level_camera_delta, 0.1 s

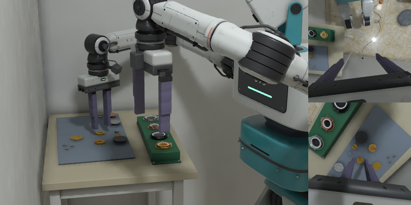R -176 571 1556, 1 100 0, -77 1 -64, 37. L -10 401 1130, 0 100 0, 42 0 -91, 128. Base. Camera 1414, 0 31 95, 100 1 0

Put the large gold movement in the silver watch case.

R497501502500497501500 L500500500 B500500500
